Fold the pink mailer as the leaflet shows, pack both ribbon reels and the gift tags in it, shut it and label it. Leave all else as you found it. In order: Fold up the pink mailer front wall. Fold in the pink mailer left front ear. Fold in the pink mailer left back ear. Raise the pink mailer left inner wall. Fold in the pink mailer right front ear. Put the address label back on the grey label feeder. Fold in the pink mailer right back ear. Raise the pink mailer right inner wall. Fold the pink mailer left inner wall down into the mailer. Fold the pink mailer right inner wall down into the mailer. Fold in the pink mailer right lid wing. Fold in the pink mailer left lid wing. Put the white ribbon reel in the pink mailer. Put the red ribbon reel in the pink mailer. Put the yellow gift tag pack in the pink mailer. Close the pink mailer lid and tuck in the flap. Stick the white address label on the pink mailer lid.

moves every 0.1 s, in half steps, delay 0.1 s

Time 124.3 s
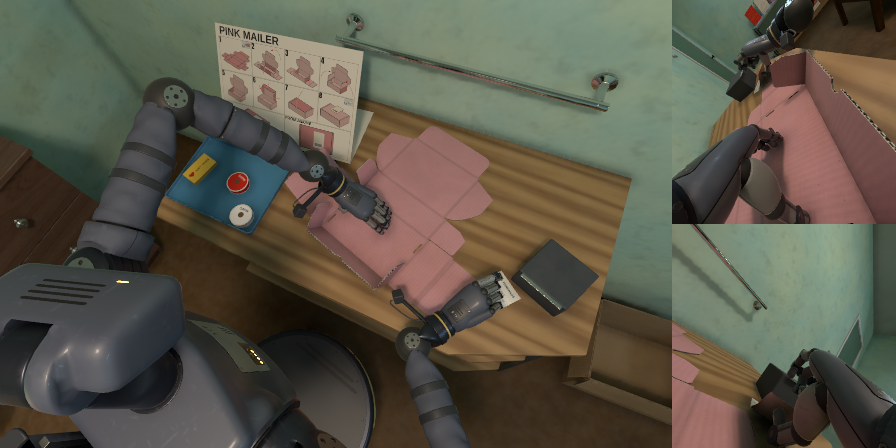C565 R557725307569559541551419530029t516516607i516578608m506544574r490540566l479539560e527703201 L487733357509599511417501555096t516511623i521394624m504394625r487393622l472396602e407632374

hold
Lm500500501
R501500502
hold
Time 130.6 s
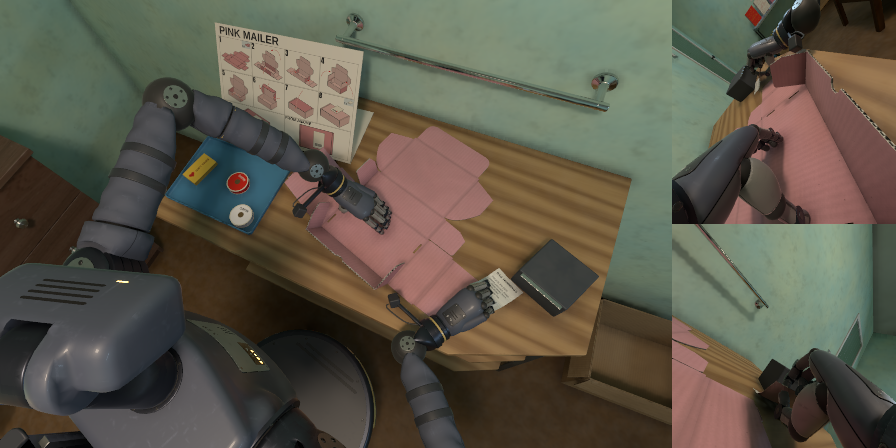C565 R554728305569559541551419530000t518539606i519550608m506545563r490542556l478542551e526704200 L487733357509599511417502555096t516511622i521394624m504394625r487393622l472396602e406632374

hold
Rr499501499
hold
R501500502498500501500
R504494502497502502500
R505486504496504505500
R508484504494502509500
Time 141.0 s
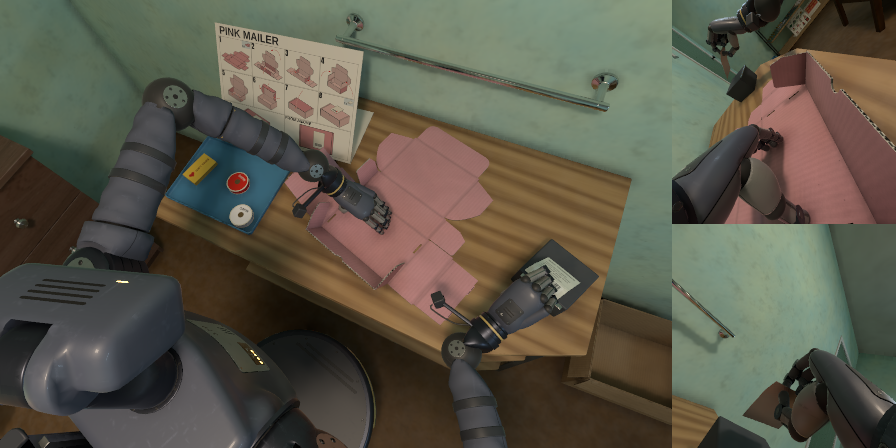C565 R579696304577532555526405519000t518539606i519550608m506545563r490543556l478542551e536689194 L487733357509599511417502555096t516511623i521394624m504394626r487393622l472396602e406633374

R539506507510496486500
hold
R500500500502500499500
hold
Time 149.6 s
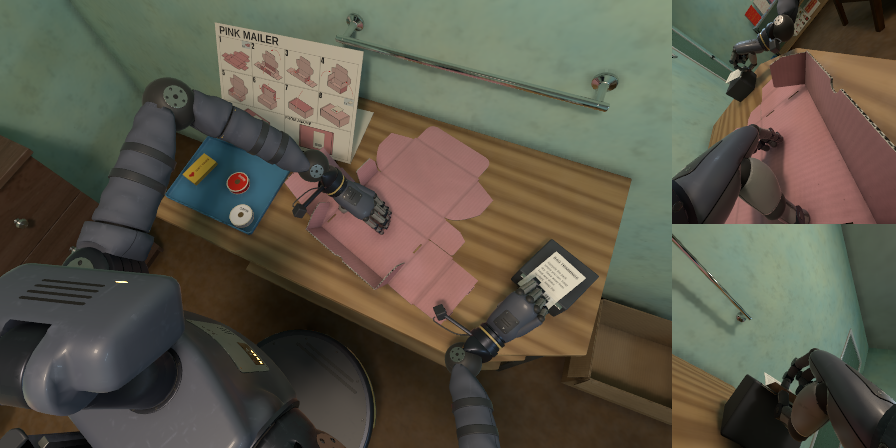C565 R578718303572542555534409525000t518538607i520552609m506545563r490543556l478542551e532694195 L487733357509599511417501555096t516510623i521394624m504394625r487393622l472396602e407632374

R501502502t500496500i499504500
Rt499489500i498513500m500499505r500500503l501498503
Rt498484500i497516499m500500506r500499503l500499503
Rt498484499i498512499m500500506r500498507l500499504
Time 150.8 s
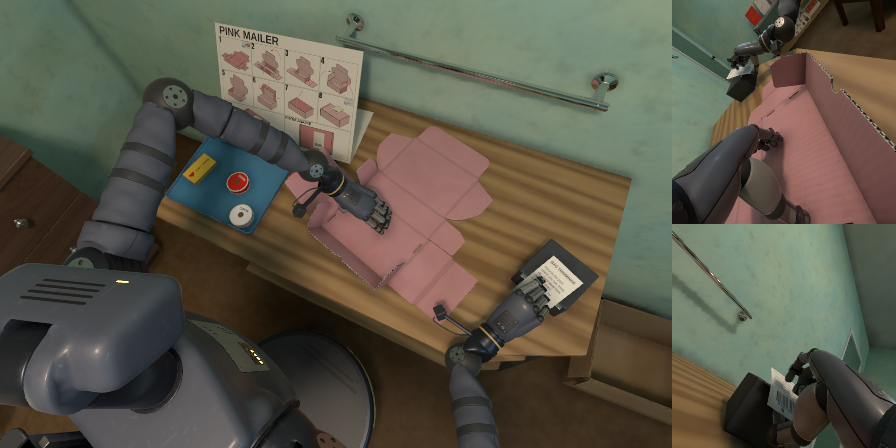C565 R578719303572542554534409525024t517518606i517570608m506544574r490541565l479539559e532694195 L487733357509599511417502555096t516511623i521394624m504394626r487393622l472396602e406633374

R500502500498500504500t501502499
R497500500498500504500t501502499
R492500496495500503500t500502499
R486500490496500505500
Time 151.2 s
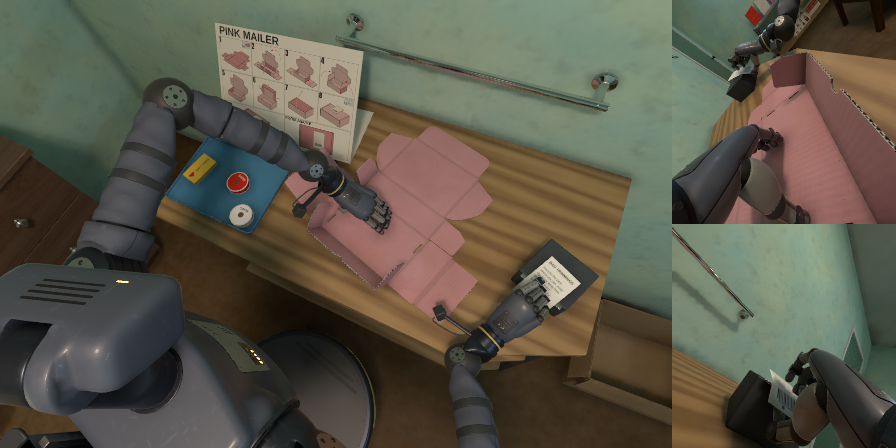C565 R577719303571545554537411527021t518521605i517570608m506544574r490541566l479539559e532694194 L487733357509599511417502555096t516511623i521394624m504394626r487393622l472396602e406633374

R480498485496500505500t500501500
R475498481495500506500 Lm500499499
R470494477492500510500
R468494476490500514500t499501501e510468476
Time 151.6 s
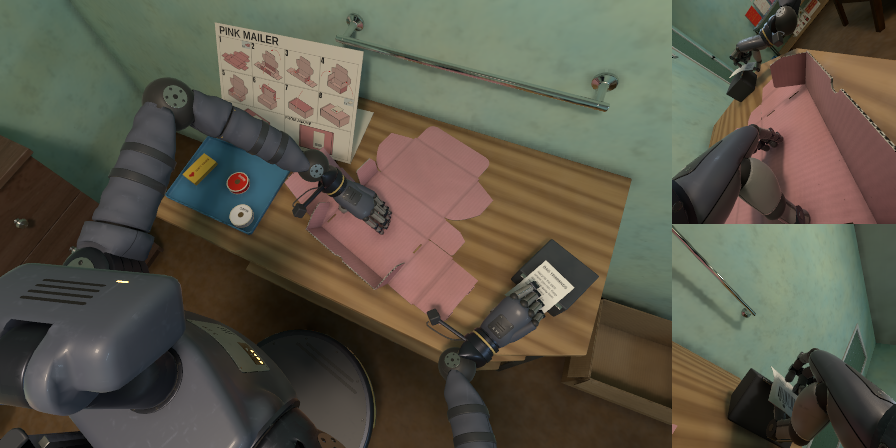C565 R573719299569551552540414530020t518522605i517570608m506544574r490541566l479539559e532690189 L487733357509599511417502555096t516511623i521394624m504394625r487393622l472396602e406632374

R480494485
R492498496497500502500 Lm500500501
Rt499500501
hold
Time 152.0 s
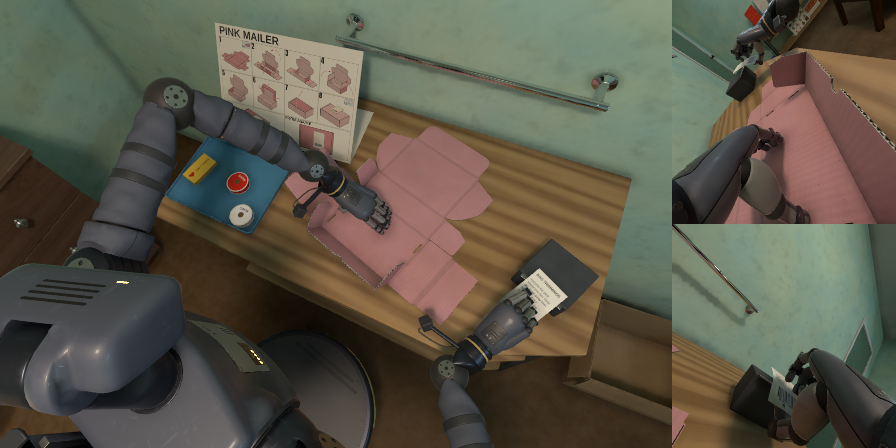C565 R569718296566556550545417534019t517523606i517570608m506544574r490541566l479539559e533687187 L487733357509599511417501555096t516510623i521394624m504393625r487393622l472396602e406632374

Lm500501500
hold
Rt499499500
hold
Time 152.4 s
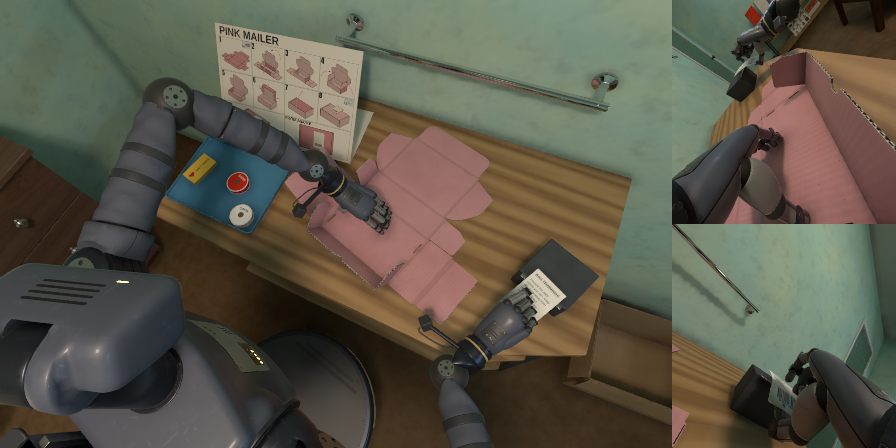C565 R569718297566556550545417534019t517522607i517570608m506544574r490541566l479539559e533687188 L487733357509599511417501555096t516511623i521394624m504393625r487393622l472396602e406632374

hold
hold
hold
Rt501500500
hold
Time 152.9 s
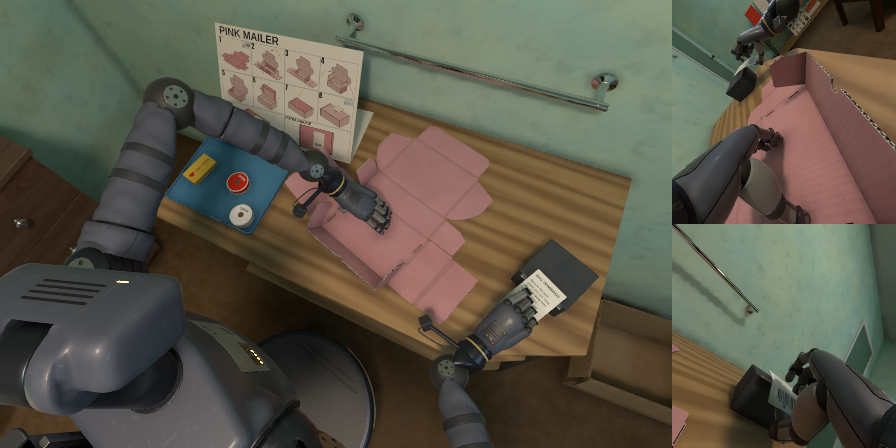C565 R569718297566556550545417534020t516522607i517570608m506544574r490541566l479539559e533687188 L487733357509599511417501555096t516511623i521394624m504393625r487393622l472396602e406632374

hold
Lm500501501
Rt500500499
hold
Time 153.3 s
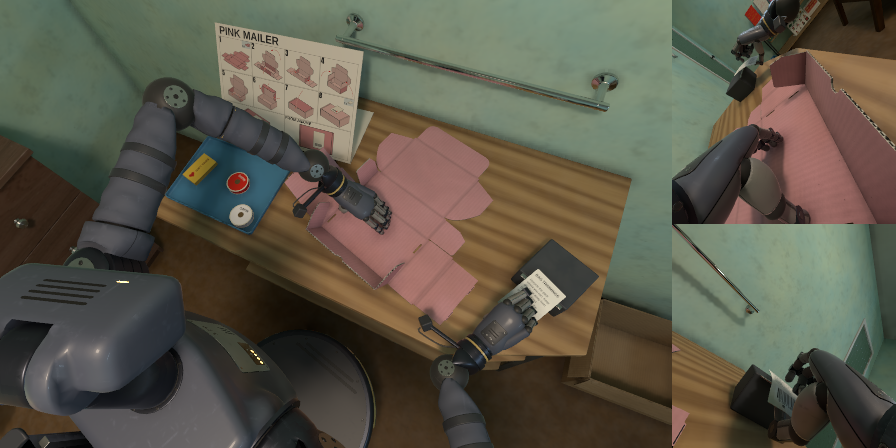C565 R569718297566556550545417534020t517521607i517570608m506544574r490541566l479539559e533687188 L487733357509599511417501555096t516511623i521394624m504393625r487393622l472396602e406632374

hold
hold
hold
Lm499501500
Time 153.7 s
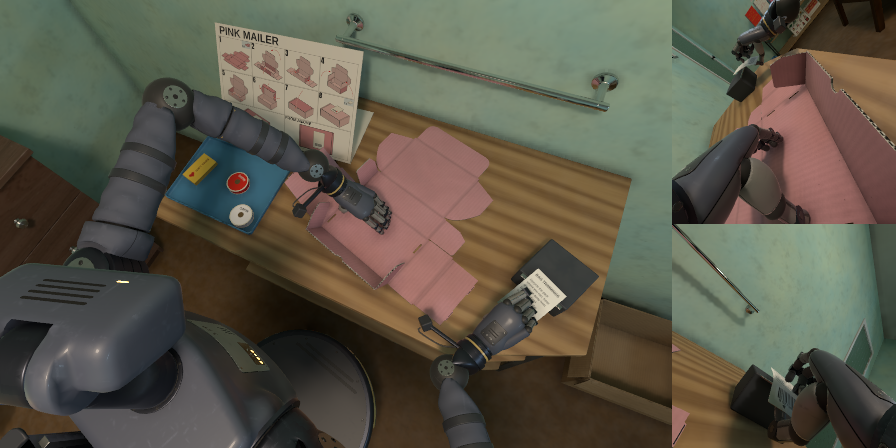C565 R569718297566556550545417534020t517521606i517570608m506544574r490541566l479539559e533687188 L487733357509599511417502555096t516511623i521394624m504393626r487393622l472396602e406633374

Rt500501501
hold
hold
Lm500502500
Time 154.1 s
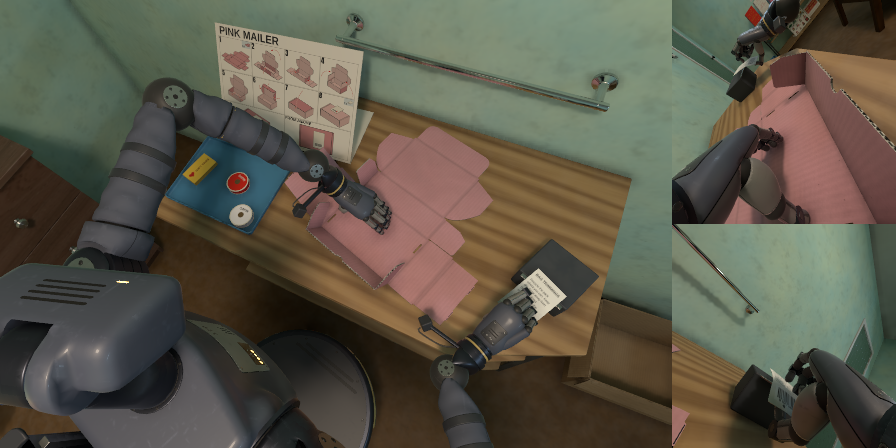C565 R569718297566556550545417534019t517522607i517570608m506544574r490541566l479539559e533687188 L487733357509599511417502555096t516511623i521394624m504393625r487393622l472396602e406633374

hold
hold
Rt500499500
hold
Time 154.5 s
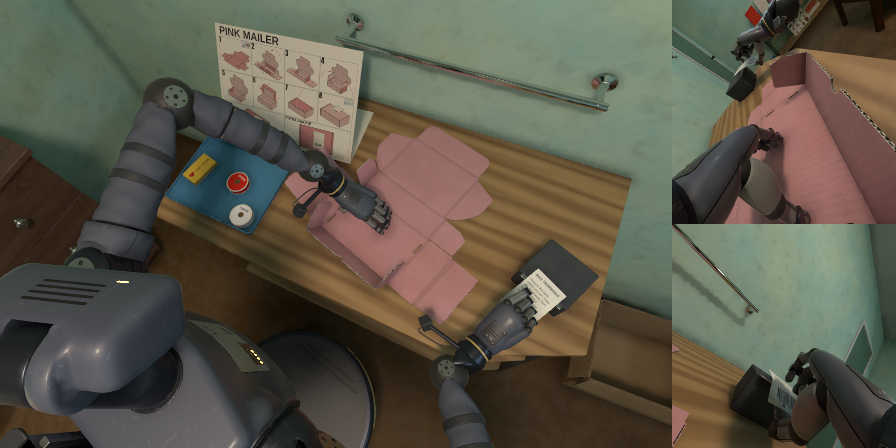C565 R569718297566556550545417534020t517522607i517570608m506544574r490541566l479539559e533687188 L487733357509599511417501555096t516511623i521394624m504394625r487393622l472396602e406632374

hold
Lm500501501
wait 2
Lm501501500
Rt500500499
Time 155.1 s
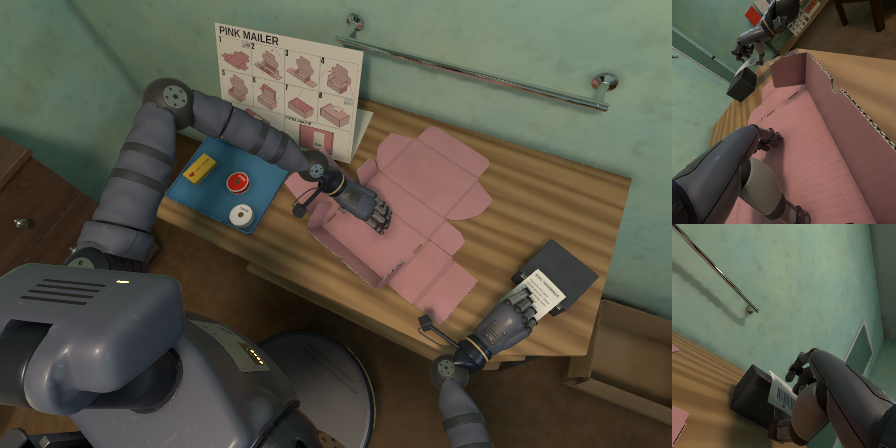C565 R569718297566556550545417534020t517521607i517570608m506544574r490541566l479539559e533687188 L487733357509599511417502555096t516511623i521394624m504394626r487393622l472396602e406633374

Lm501500500
hold
hold
hold
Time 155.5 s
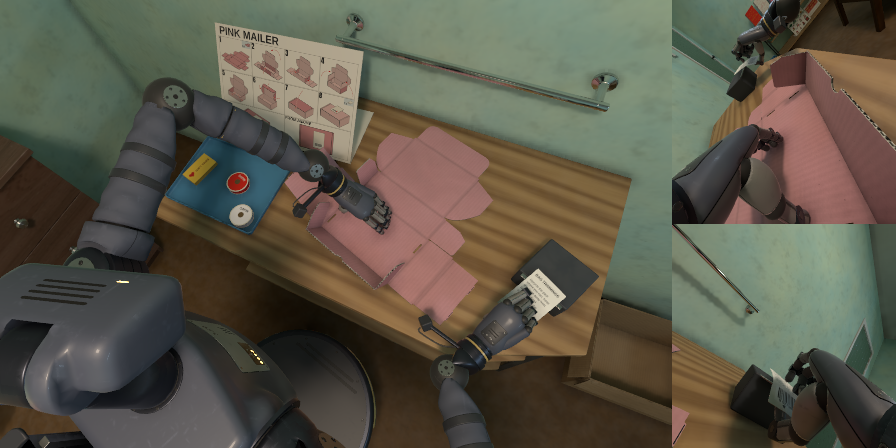C565 R569718297566556550545417534020t517522606i517570608m506544574r490541566l479539559e533687188 L487733357509599511417502555096t516511623i521394624m504394625r487393622l472396602e406632374

hold
hold
Rt500501501
hold
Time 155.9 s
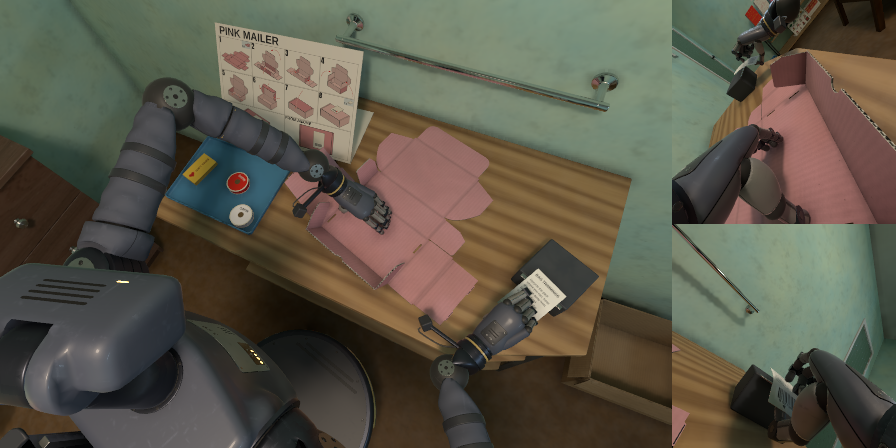C565 R569718297566556550545417534020t517522606i517570608m506544574r490541566l479539559e533687188 L487733357509599511417502555096t516511623i521394624m504394625r487393622l472396602e406632374

hold
hold
Lt501497501
Lm499500500
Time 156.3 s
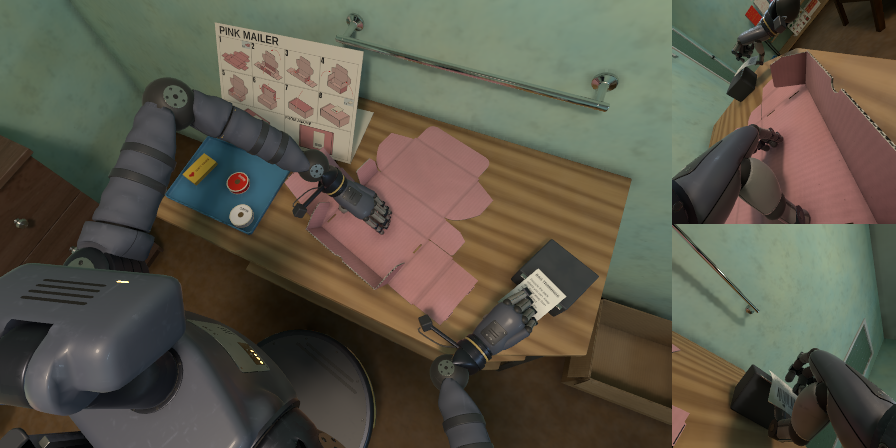C565 R569718297566556550545417534019t517522607i517570608m506544574r490541566l479539559e533687188 L487733357509599511417502555096t516511623i521394624m504394625r487393622l472396602e406632374

Rt500499500
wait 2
Lm500499500
Lt501497500
hold
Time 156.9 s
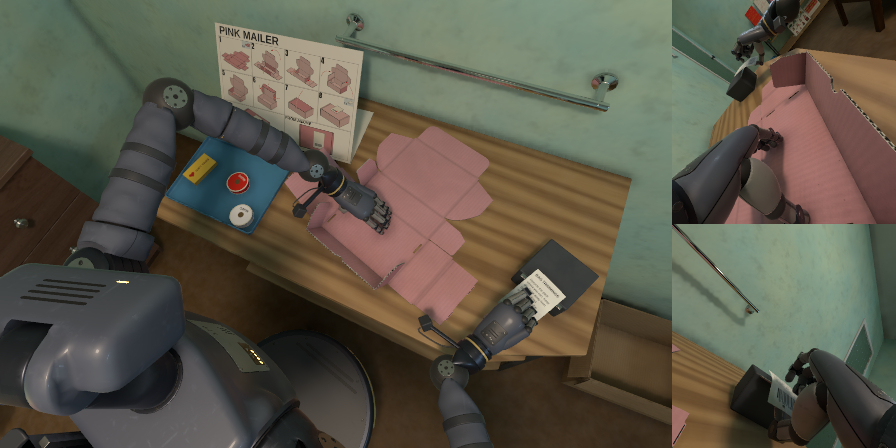C565 R569718297566556550545417534020t517521607i517570608m506544574r490541566l479539559e533687188 L487733357509599511417502555096t516510623i521394624m504394625r487393622l472396602e406632374

Lm501499500
Rt501500499 Lt502497501
hold
hold
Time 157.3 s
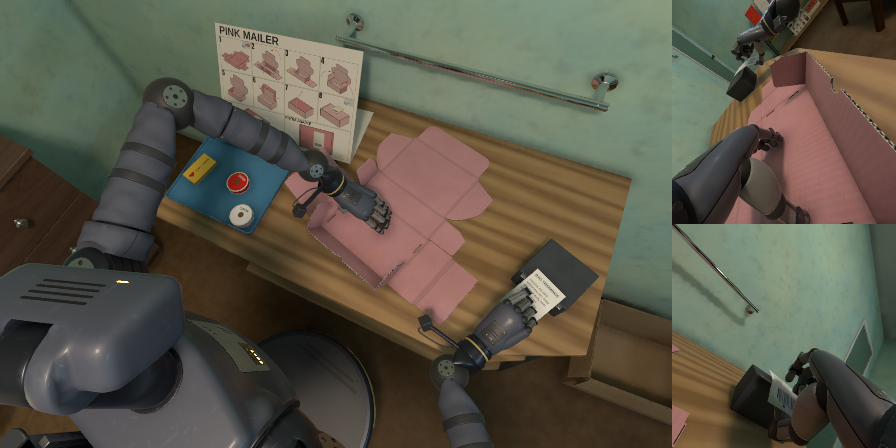C565 R569718297566556550545417534020t517522606i517570608m506544574r490541566l479539559e533687188 L487733357509599511417501555096t516511622i521394624m504393625r487393622l472396602e406632374

hold
hold
Rt499500501
hold
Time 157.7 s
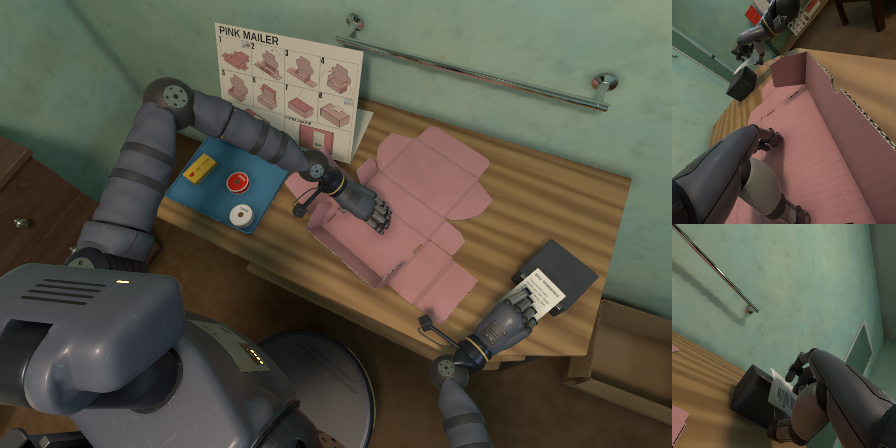C565 R569718297566556550545417534020t517522606i517570608m506544574r490541566l479539559e533687188 L487733357509599511416501555096t516510623i521394624m504393625r487393622l472396602e406632374

hold
Lm500501500
Rt500501500
hold
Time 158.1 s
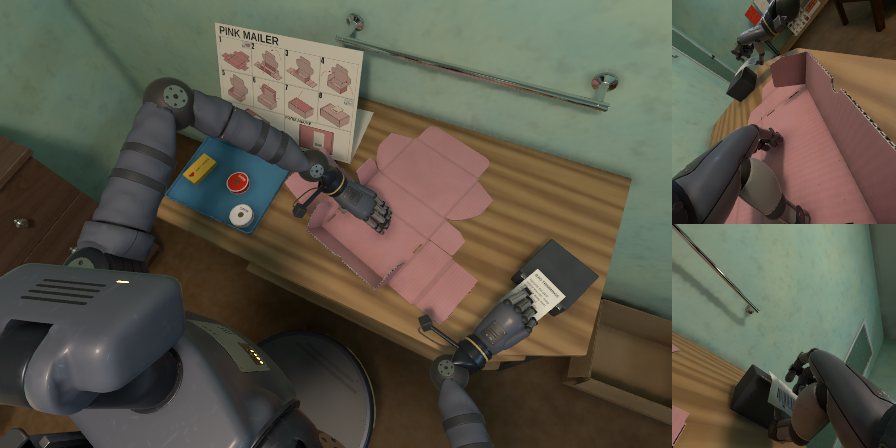C565 R569718297566556550545417534020t517522607i517570608m506544574r490541566l479539559e533687188 L487733357509599511417501555096t516511623i521394624m504394625r487393622l472396602e406632374

hold
hold
Rt500500499
hold
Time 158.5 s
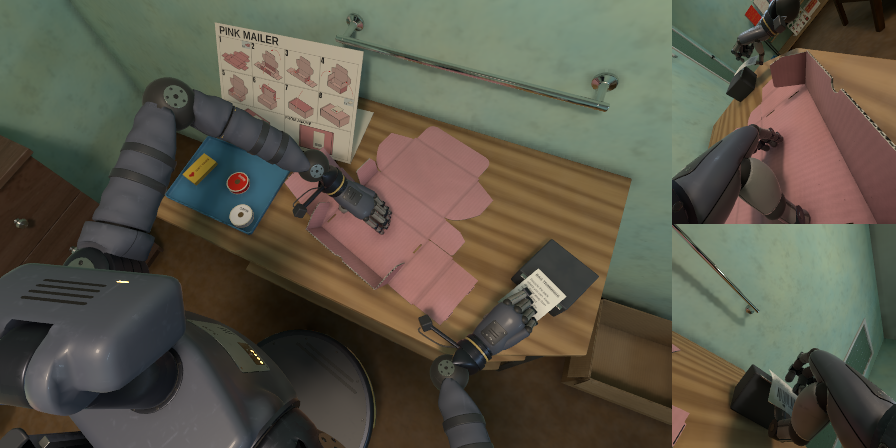C565 R569718297566556550545417534019t517522606i517570608m506544574r490541566l479539559e533687188 L487733357509599511417501555096t516511623i521394624m504394625r487393622l472396602e406632374

Lt501497501
Rt500499500
hold
hold
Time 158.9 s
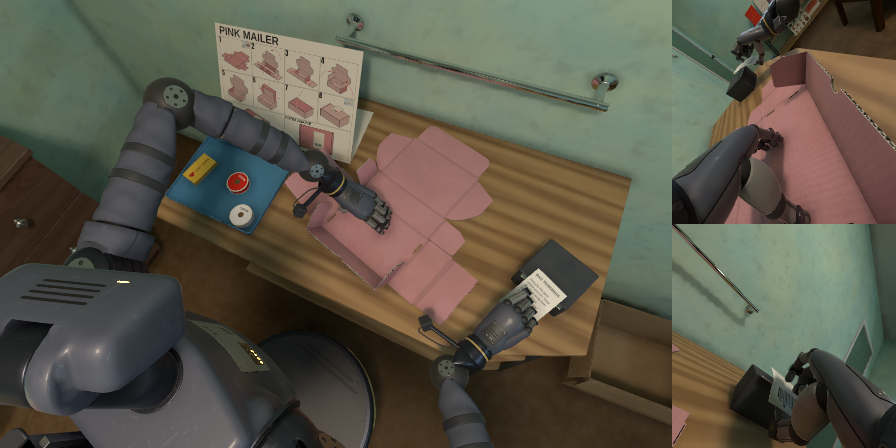C565 R569718297566556550545417534020t517522606i517570608m506544574r490541566l479539559e533687188 L487733357509599511417501555096t516511623i521394624m504394625r487393622l472396602e407632374

Lm500500501
hold
Lt501497500
Rt500500501
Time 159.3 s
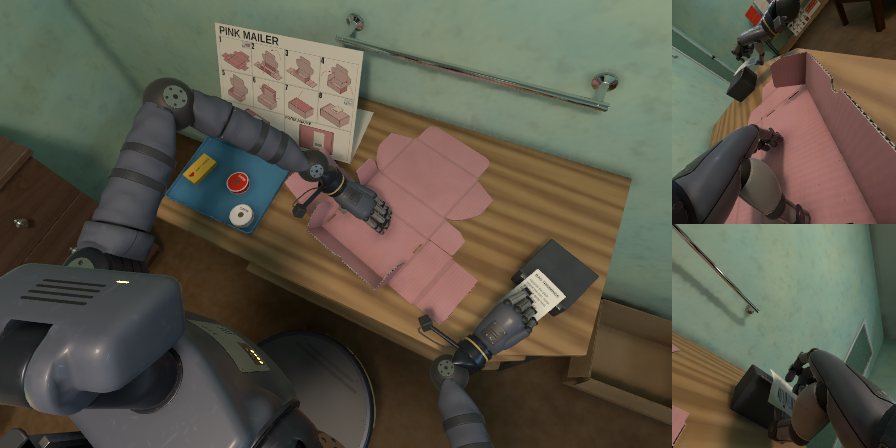C565 R569718297566556550545417534020t517521606i517570608m506544574r490541566l479539559e533687188 L487733357509599511417502555096t516510623i521394624m504394626r487393622l472396602e406633374

hold
Lm500501500
hold
hold
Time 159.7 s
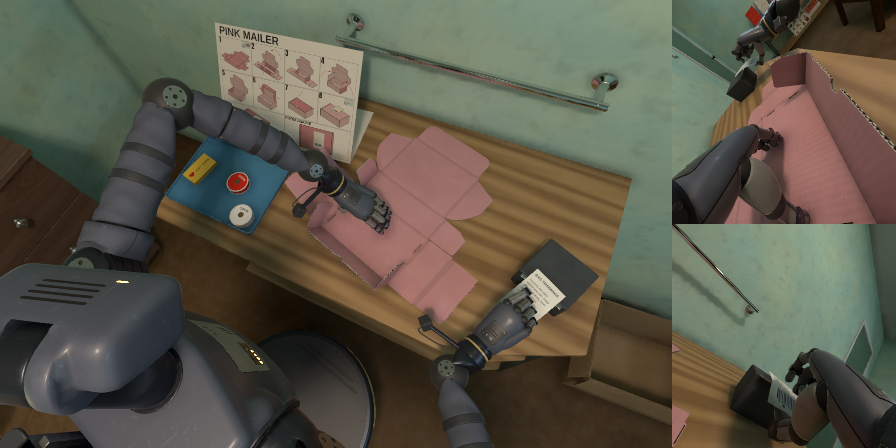C565 R569718297566556550545417534020t517521607i517570608m506544574r490541566l479539559e533687188 L487733357509599511417502555096t516510622i521394624m504393626r487393622l472396602e406633374

Lm500501500
hold
R505500504t500501499
R513498508
